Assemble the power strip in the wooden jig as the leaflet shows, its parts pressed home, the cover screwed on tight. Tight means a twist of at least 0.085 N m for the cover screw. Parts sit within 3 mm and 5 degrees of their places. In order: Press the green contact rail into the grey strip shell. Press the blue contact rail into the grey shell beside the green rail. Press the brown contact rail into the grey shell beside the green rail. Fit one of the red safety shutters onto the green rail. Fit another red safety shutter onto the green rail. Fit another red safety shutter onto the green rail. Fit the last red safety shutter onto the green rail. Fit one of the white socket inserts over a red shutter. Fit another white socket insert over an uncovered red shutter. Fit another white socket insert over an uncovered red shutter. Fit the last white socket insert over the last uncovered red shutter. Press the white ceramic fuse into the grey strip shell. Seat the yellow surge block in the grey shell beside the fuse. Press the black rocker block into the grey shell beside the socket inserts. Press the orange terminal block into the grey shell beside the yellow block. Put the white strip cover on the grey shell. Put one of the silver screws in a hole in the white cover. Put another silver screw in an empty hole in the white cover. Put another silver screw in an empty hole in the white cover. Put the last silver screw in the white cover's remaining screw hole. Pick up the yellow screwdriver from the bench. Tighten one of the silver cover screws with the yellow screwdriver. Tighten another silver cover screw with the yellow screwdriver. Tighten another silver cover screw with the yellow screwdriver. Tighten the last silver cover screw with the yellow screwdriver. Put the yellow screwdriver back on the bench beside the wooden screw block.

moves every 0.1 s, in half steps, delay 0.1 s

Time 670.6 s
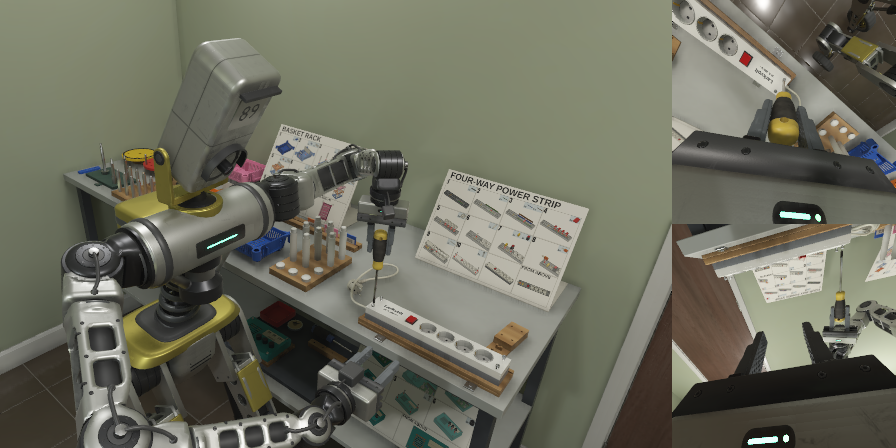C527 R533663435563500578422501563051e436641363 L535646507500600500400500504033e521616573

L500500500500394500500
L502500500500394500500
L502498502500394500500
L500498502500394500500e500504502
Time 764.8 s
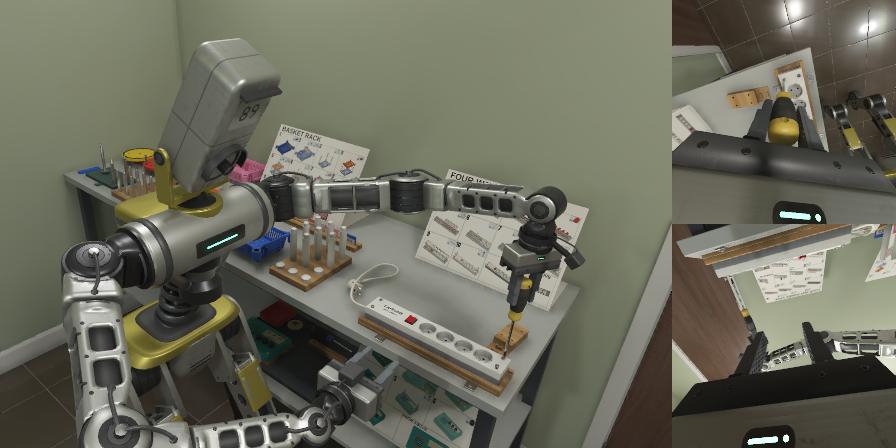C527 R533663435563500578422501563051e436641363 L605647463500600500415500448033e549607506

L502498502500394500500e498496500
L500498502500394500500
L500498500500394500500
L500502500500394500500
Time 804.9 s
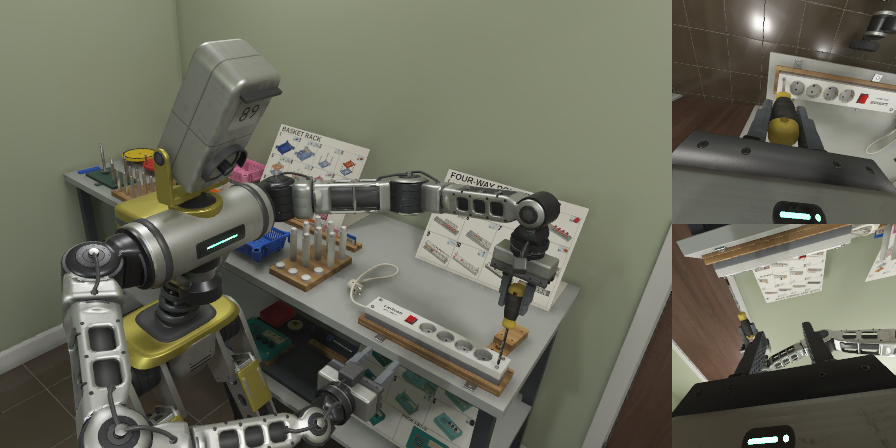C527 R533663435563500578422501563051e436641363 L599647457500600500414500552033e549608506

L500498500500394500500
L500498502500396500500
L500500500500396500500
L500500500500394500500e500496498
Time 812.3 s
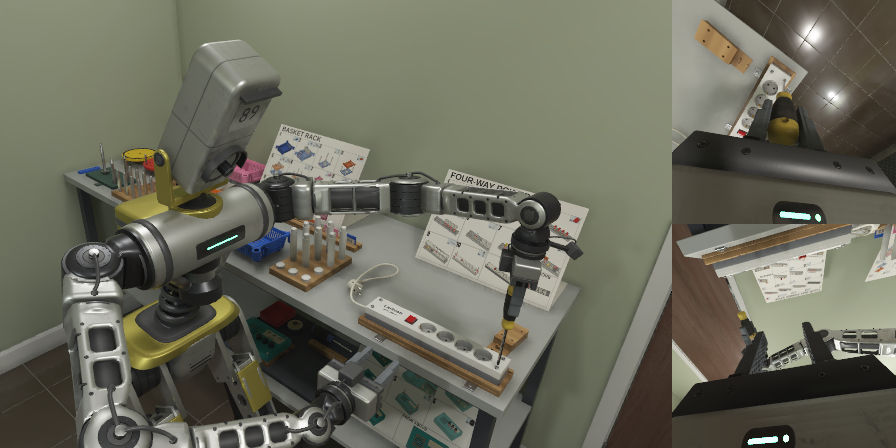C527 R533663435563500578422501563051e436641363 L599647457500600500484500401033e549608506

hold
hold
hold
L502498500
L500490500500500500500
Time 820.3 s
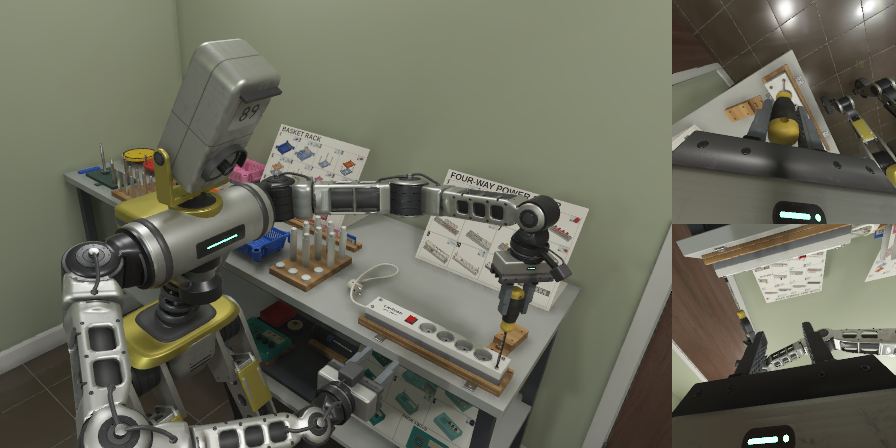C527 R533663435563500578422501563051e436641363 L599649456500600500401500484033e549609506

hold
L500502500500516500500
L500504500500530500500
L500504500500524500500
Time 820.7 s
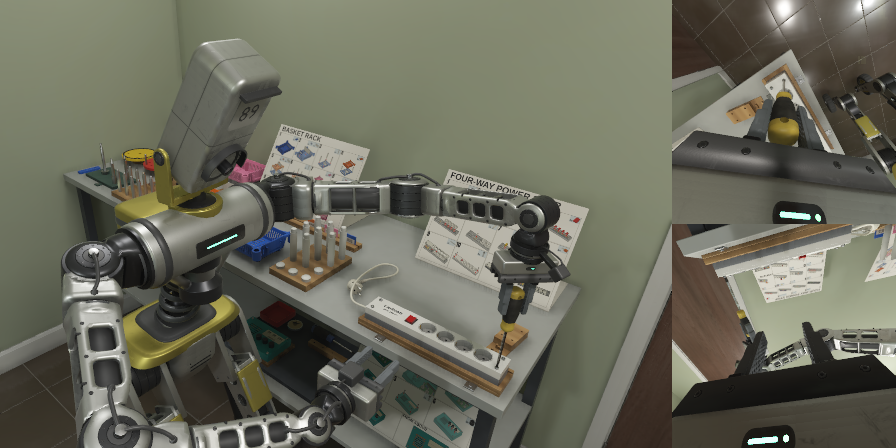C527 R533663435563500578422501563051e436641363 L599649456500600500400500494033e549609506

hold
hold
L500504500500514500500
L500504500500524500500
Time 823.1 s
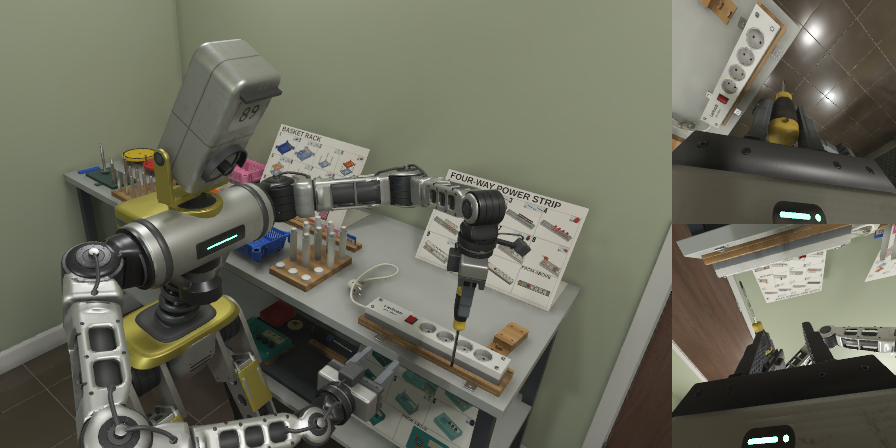C527 R533663435563500578422501563051e436641363 L568644450501600500492500400033e549608517

L432520483498414502500
L430522483500414502500
L428524484500416500500e501504494
L428528484500426500500e501500492
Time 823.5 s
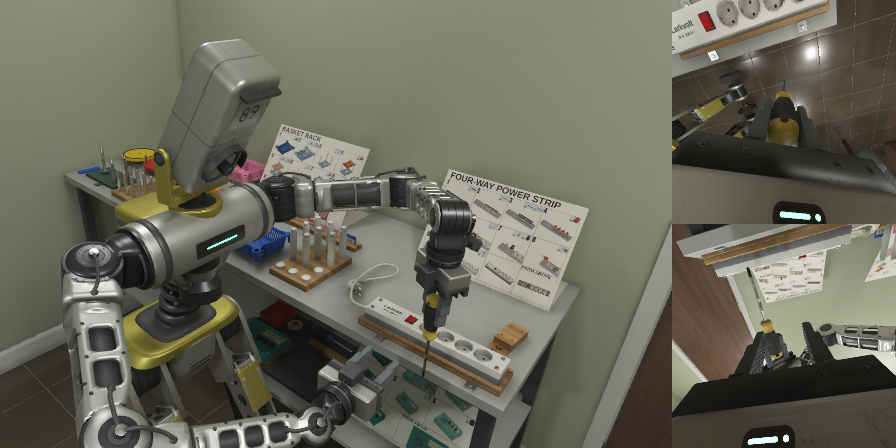C527 R533663435563500578422501563051e436641363 L553649446500600500553500415033e549610517

L432528483500438500500
L447526487500458502500
L464520492500476502500
L481510495
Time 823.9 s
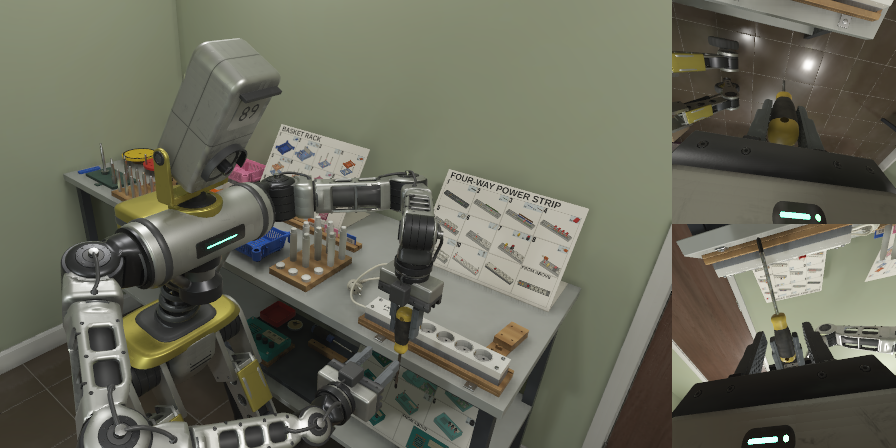C527 R533663435563500578422501563051e436641363 L541655444500600500578500437033e550611514

hold
hold
hold
R510502512
R521502527
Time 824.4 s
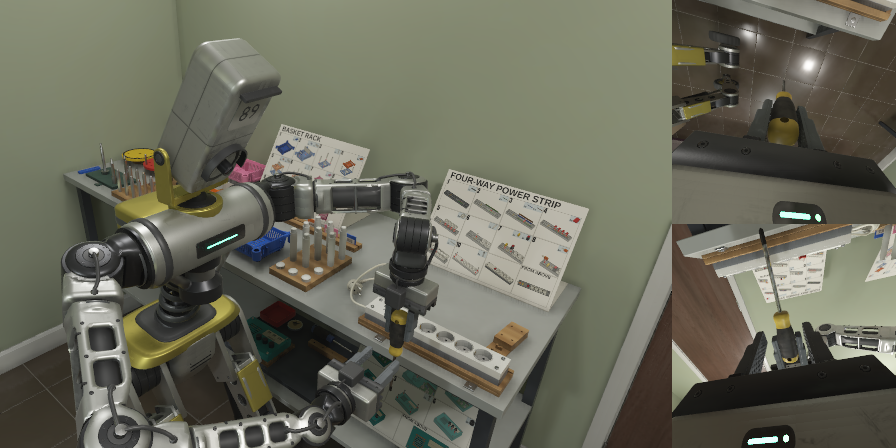C527 R533663435563500578422501563051e437641363 L540655443500600500578501438033e550611514

R531504539
R538504544500498502500
R533504539
R523502527
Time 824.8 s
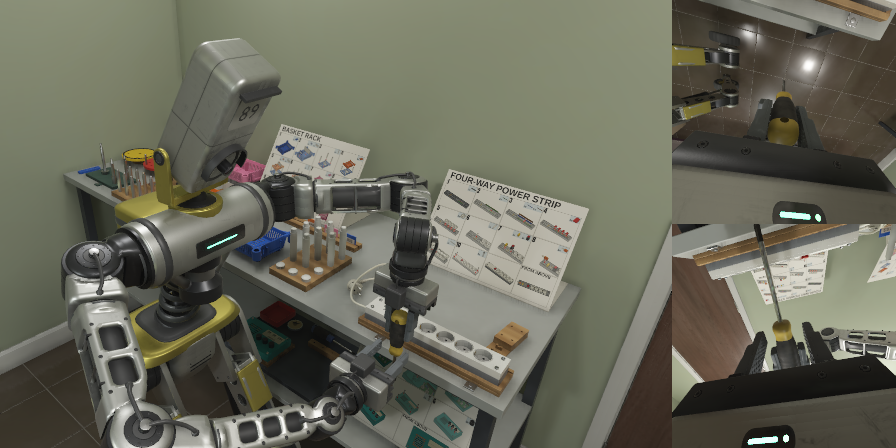C527 R540663444562500579421500562051e446643369 L540655443500600501578501438033e550611514

R510502512
hold
hold
R500500500500500500460
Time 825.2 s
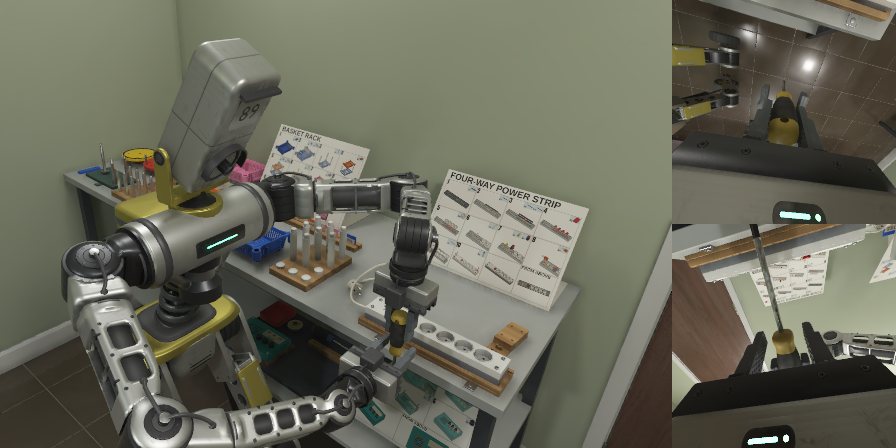C527 R543664446562500579421500562051e447644370 L540655443500600500578501438033e550611514

R500500500500500500460
R500500500500500500460
R500500500500500500490
R500500500500500500490
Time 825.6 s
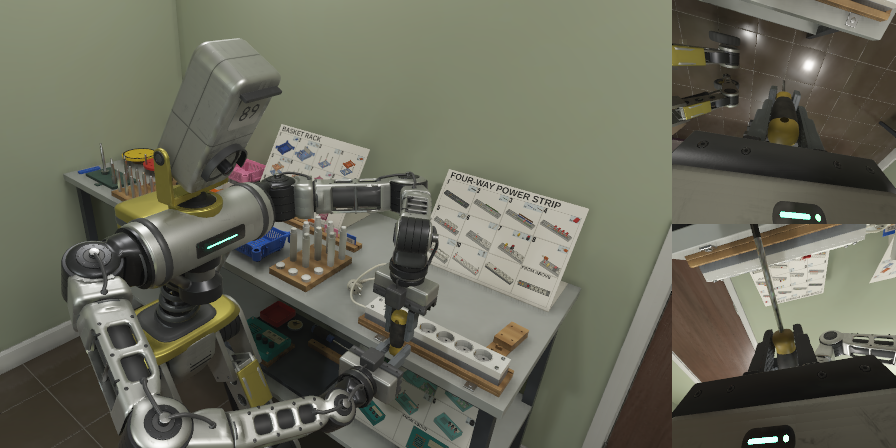C527 R543664446562500579421500562026e447644371 L540655443500600500578501438033e550611514

R500500500500500500490
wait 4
L500500500500500500513
hold
hold
hold
L498500500494500503500
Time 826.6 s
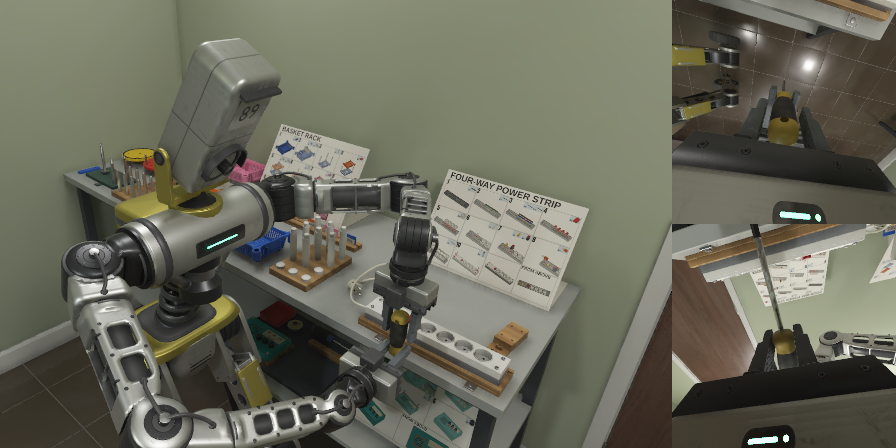C527 R543664446562500579421500562026e447644371 L540655443500600500578501438046e550611514

L498500498487500508500
L498500498478500516500
L497498496468500524500
L497498496459500533500
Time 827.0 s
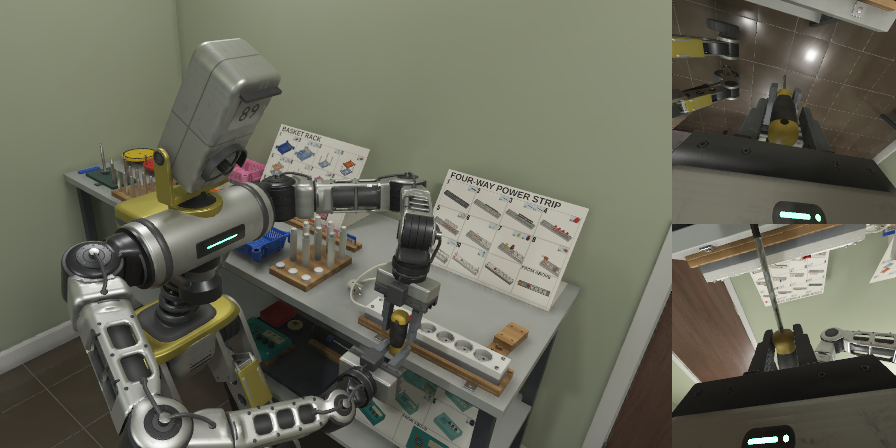C527 R543664446562500579421500562026e447644370 L540655443491599488578500438046e549615522

L497496496452500539500
L497492494446500542500
L497490496444500542500
L498490498450500539500
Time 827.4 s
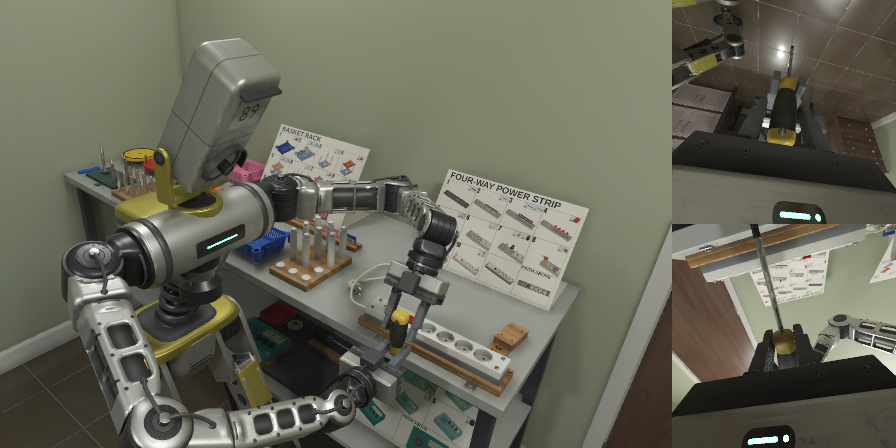C527 R543664446562500579421500562026e447644370 L539654442463581455578500438046e545624538

L500490498457500534500e479524544
L500490498466498526500
L500494500476498516500
L500496500486500511500
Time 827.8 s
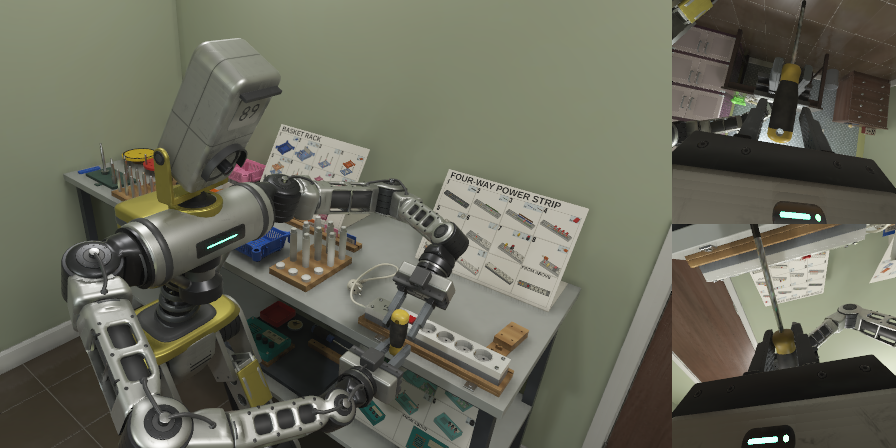C527 R543664446562500579421500562026e447644371 L539652442448554434579500438046e542628546

hold
L500500500500500500460
L498500500500500500460
L500500500500500500467
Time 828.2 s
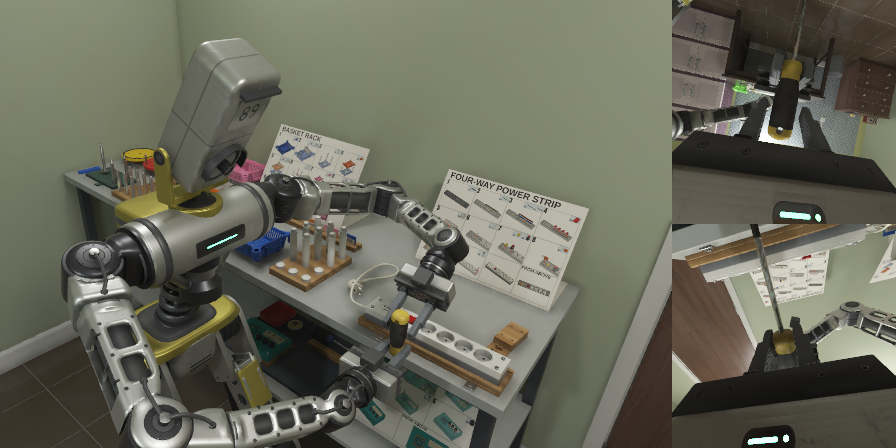C527 R543664446562500579421500562026e447644371 L539651442447550432579500438033e542629546

hold
hold
hold
R500500500500500500524
hold
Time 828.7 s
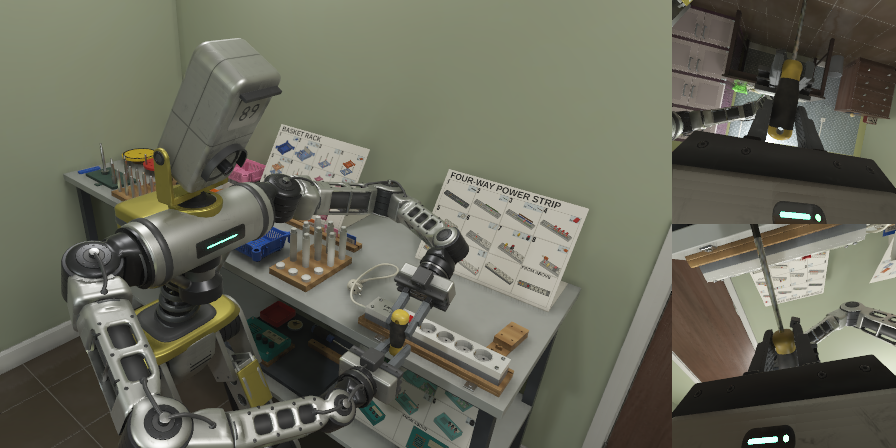C527 R543664446562500579421500562031e447644371 L539651442447550432579500438032e542629546

hold
hold
R495500493
R485500482
R474500466
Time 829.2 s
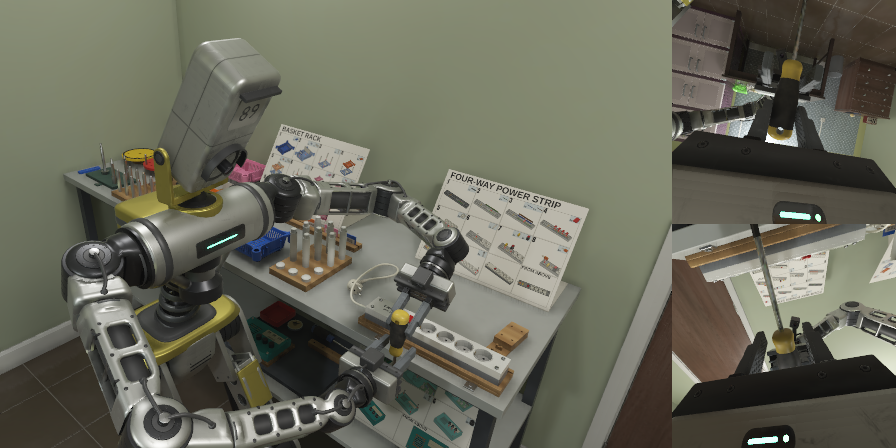C527 R542664445562500579421500562050e446644369 L539652442447550432579500438032e542629546

R466500453
R466500453e462484470
R472500466
R485500480
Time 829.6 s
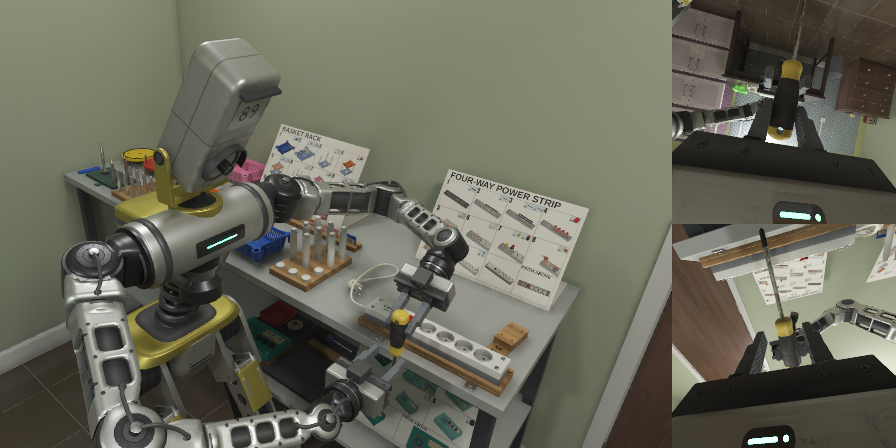C527 R535664436562500578422500562050e438641363 L539652442447550432579500438032e542629546

hold
R500500498
R500500500
hold
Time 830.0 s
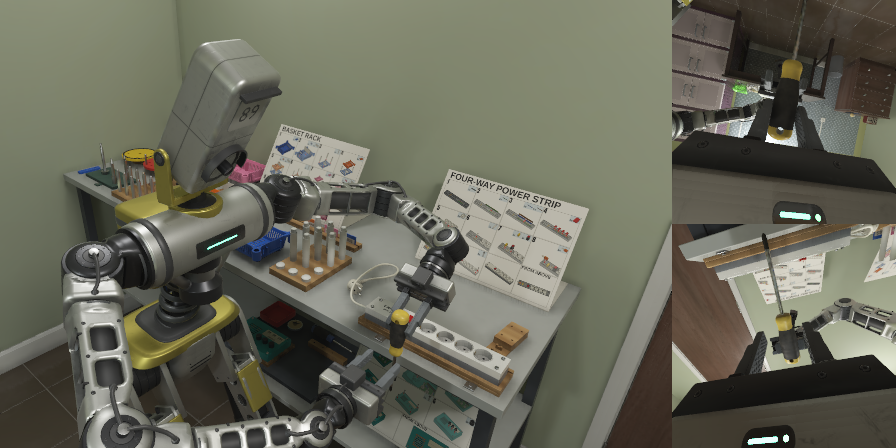C527 R533664434562500579421500562050e437641363 L539652442447550432579500438032e542629546

L503494506
L511480514502502500500
L522468533505508495500
L535460553510516490500
L553466574517526483500
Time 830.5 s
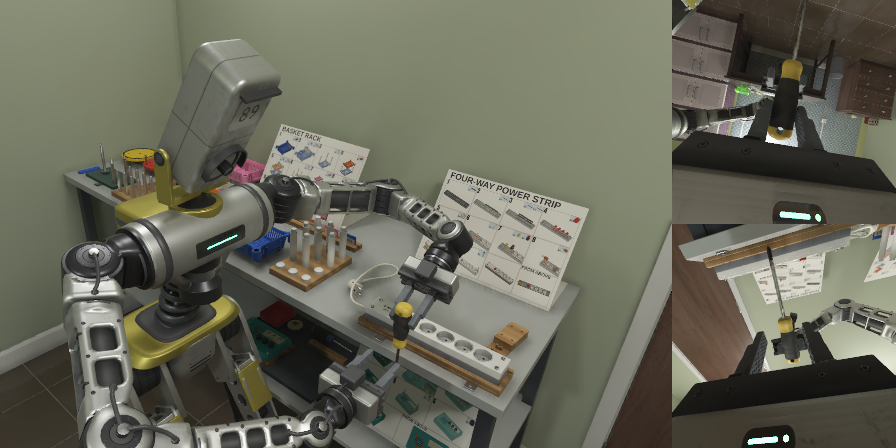C527 R533664434562500579421500562050e437641363 L543647447445553436576500435032e542626547

L567482596528542471500
L575502609532554460500e520466462
L580520612531558454500
L579534610526560451500
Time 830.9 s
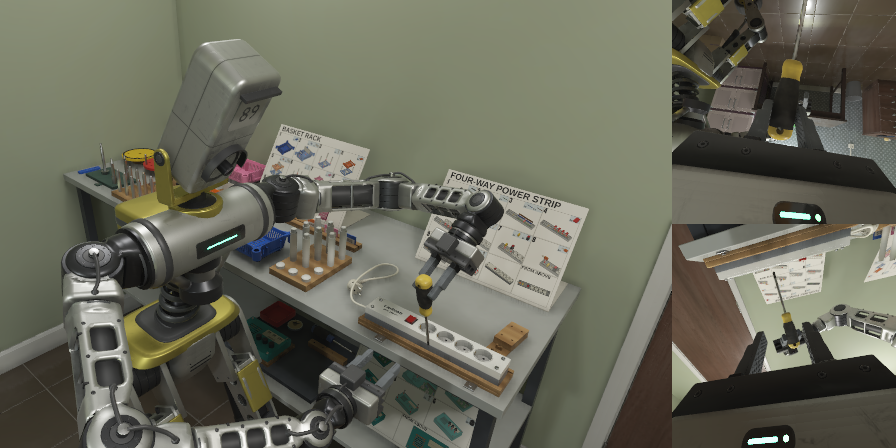C527 R533664434562500579421500562050e437641363 L558644468445576466551498414032e545620540

L580544604524560447500e501480504
L582552600517560442500e489482528
L584558599508560442500e478494550
L585564595503560443500e467504566
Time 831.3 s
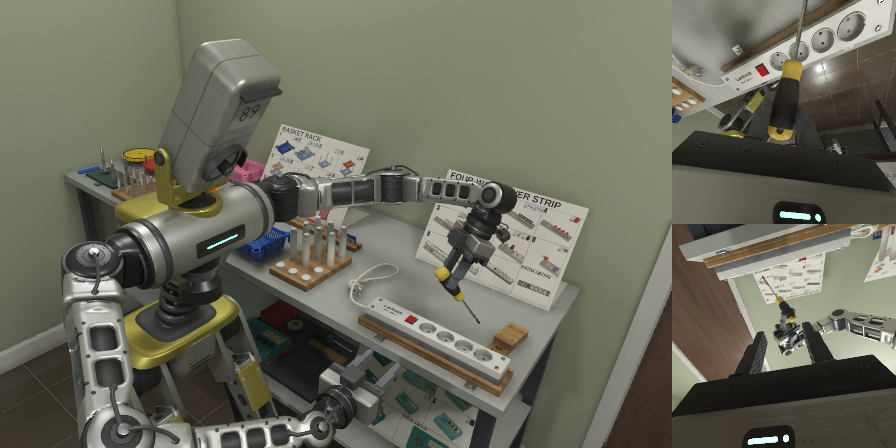C527 R533664434562500579421500562050e437641363 L576654490473596496509499400032e543617546

L584568591497558444500
L581572586491556447500
L579574582487554449500
L576578578484548456500
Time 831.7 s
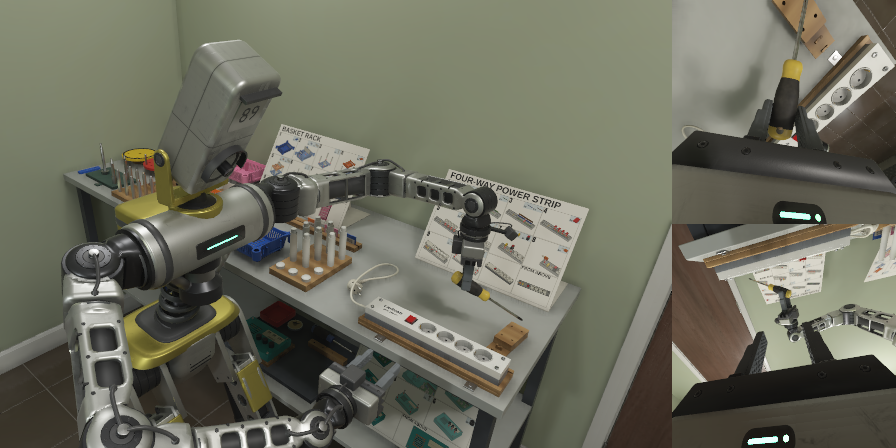C527 R533664434562500579421500562050e437641363 L594669509511599495466499406032e533619561

L571582573482542463500
L562580567485534470500
L550570558488524478500
L538558544491514485500
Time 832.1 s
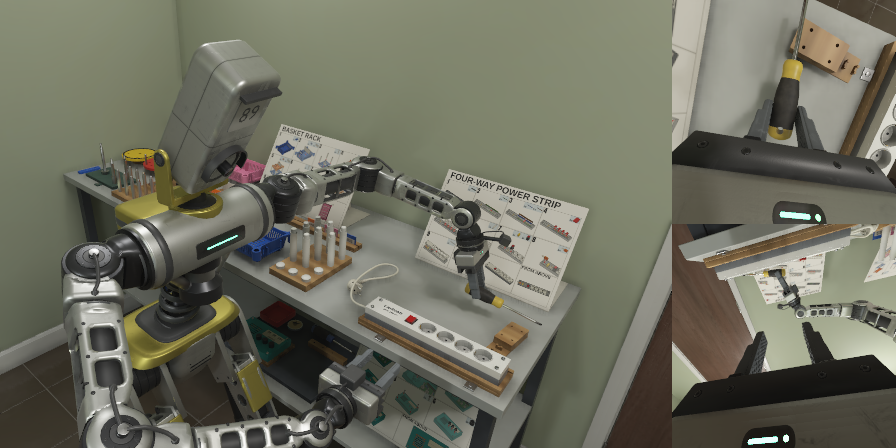C527 R533664434562500579421500562050e437641363 L608686524530592477440499420032e528621567

L525542530497506492500
L515526516
L505510507
hold
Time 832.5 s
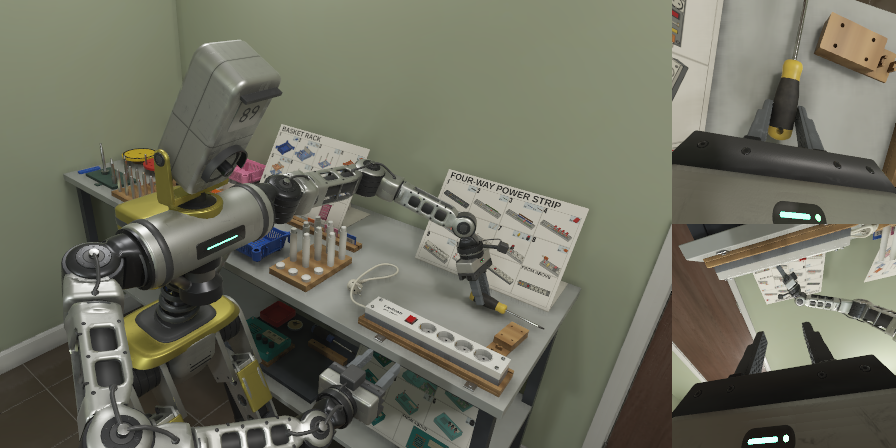C527 R533664434562500579421500562050e437641363 L613694529533590473437500422032e530622565

hold
hold
L500502498
L500504498498500498500
L500508498
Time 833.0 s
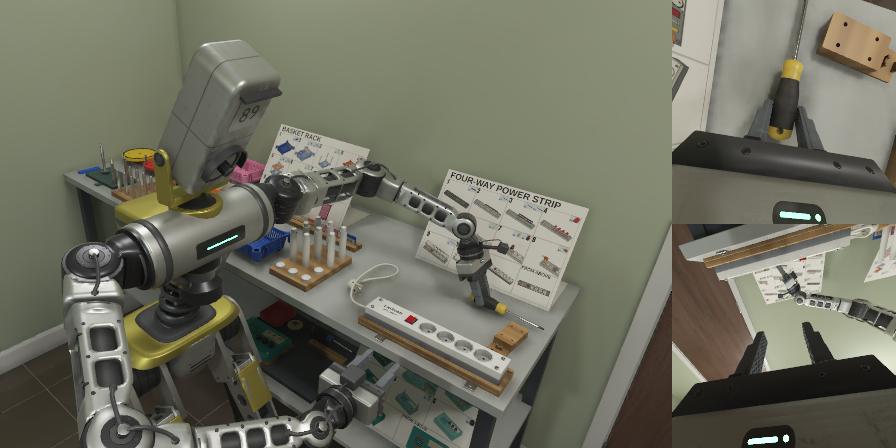C527 R533664434562500579421500562050e437641363 L613694529533590473437500422032e530622565

L500510500
L500510500
L500508500
L500508500
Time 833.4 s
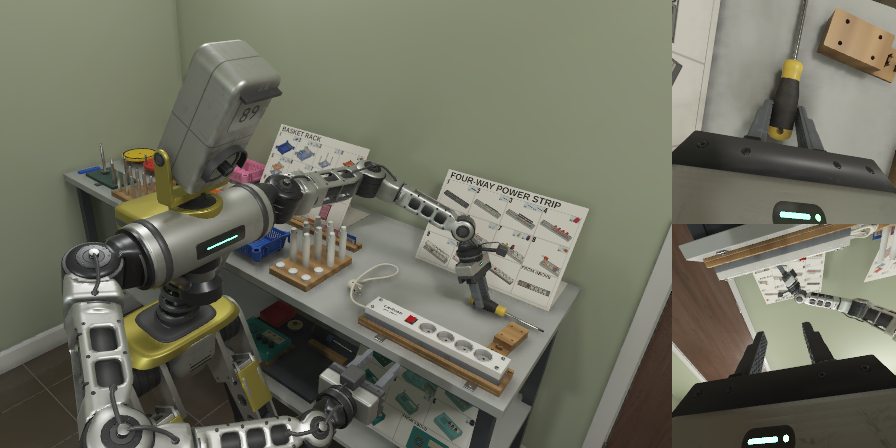C527 R533664434562500579421500562050e437641363 L613696529534590472437500422032e530623565

L500508500
L500510500
L500500500
hold
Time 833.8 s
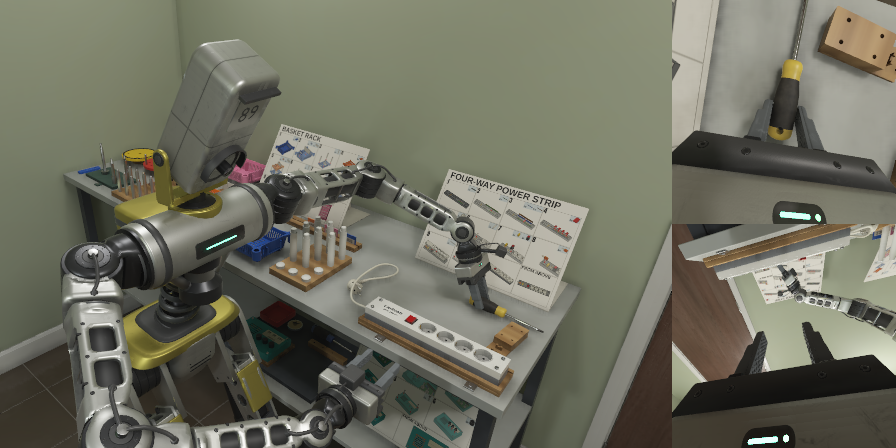C527 R533664434562500579421500562050e437641363 L613697529535589472437500422032e530623565

hold
hold
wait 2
L500502500500500500518
hold
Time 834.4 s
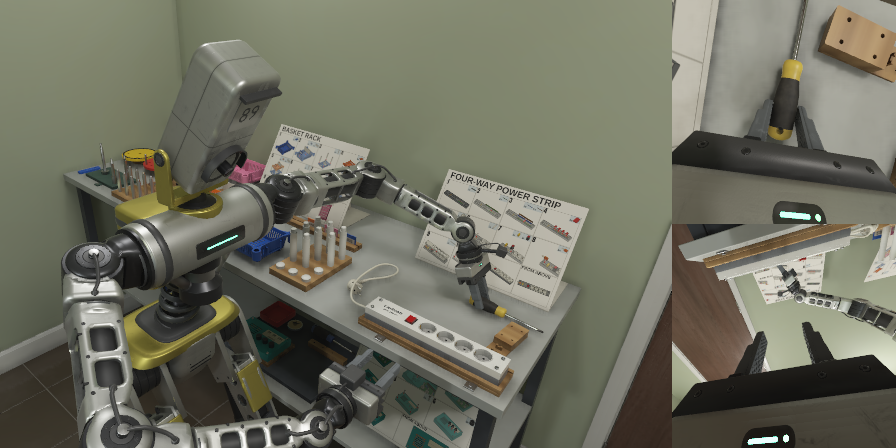C527 R533664434562500579421500562050e437641363 L613697529534590472437500422032e530623565

hold
hold
hold
hold
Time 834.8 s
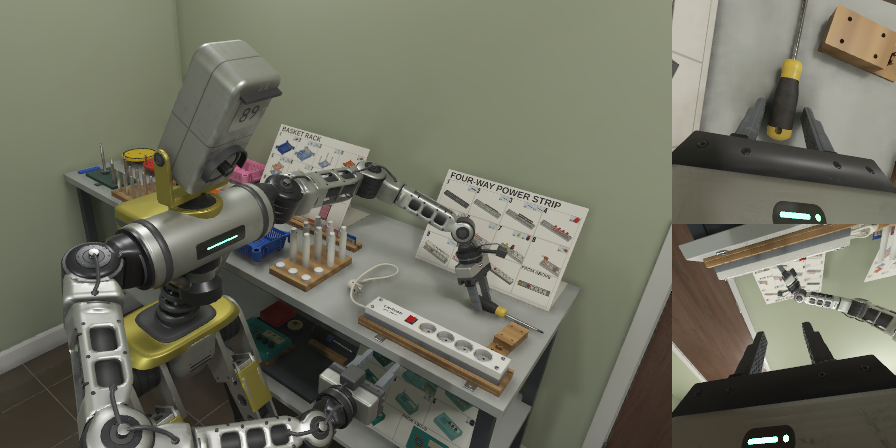C527 R533664434562500579421500562050e437641363 L613697529534590472437500422050e530623565

L500486500
L500470500
L500460500
L500456498
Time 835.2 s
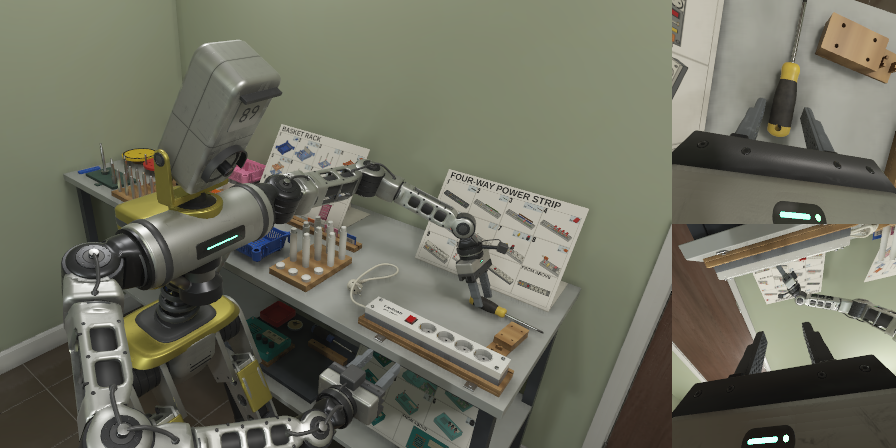C527 R533664434562500579421500562050e437641363 L613691529534590472437500422050e529622566

L495446493
L487434484
L474426468
L464424453
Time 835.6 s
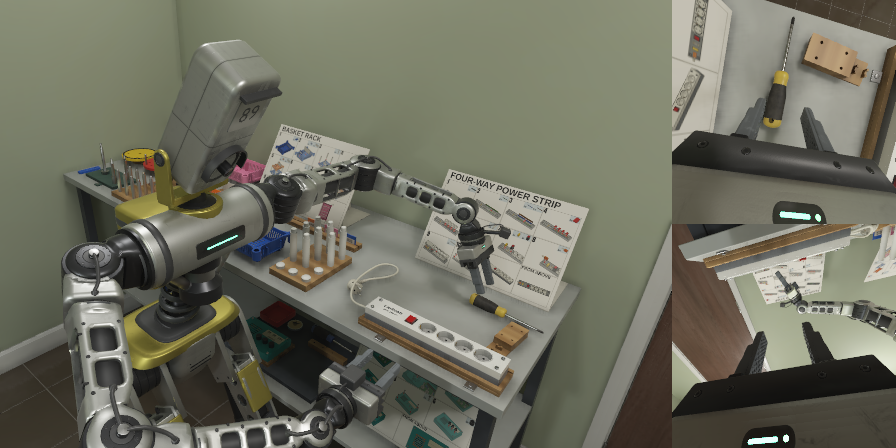C527 R533664434562500579421500562050e437641363 L610678525534590472437500422050e526619569

L461434448
L461448450
L471464460
L481476473
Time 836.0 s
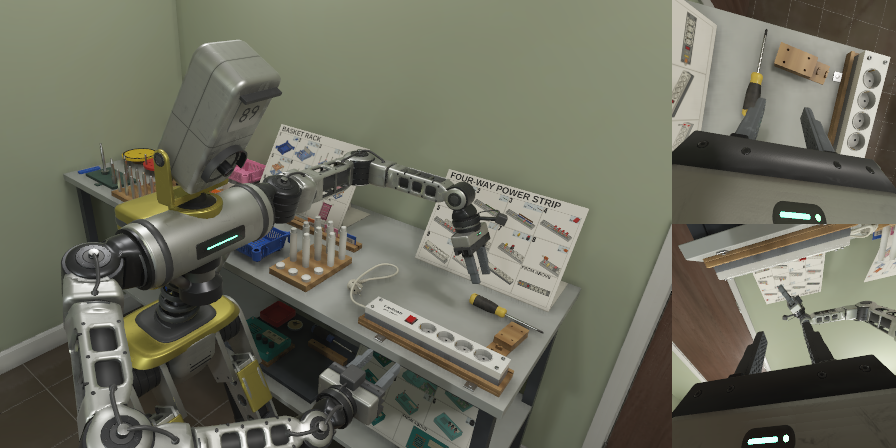C527 R533664434562500579421500562050e437641363 L602666515534590472437500422050e524617571

L491488485
hold
hold
hold
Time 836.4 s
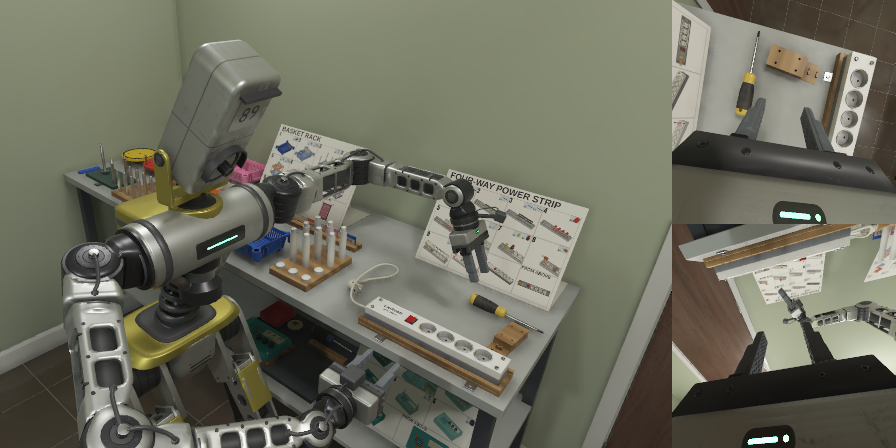C527 R533664434562500579421500562050e437641363 L601664513534590472437500422050e524617571

hold
hold
hold
hold
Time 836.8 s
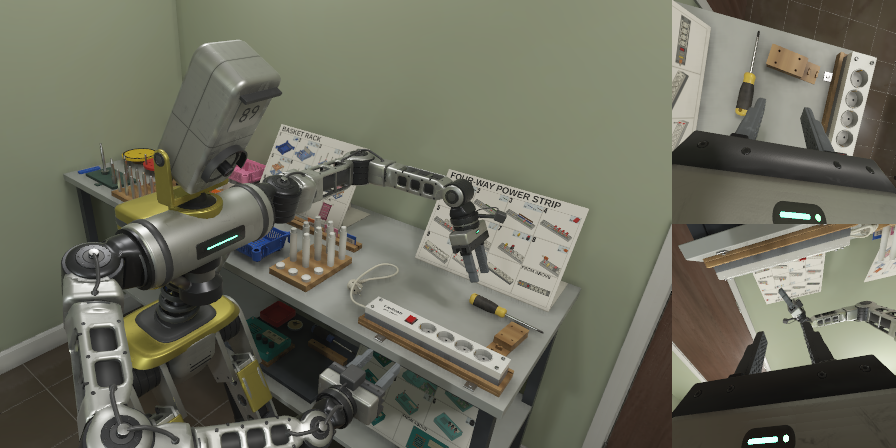C527 R533664434562500579421500562050e437641363 L601664513534590472437500422050e524617571

hold
hold
hold
hold
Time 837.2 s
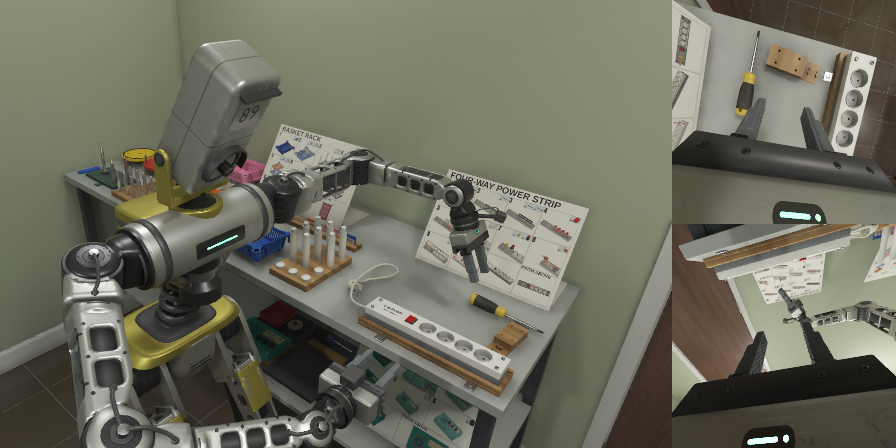C527 R533664434562500579421500562050e437641363 L601664513534590472437500422050e524617571

done
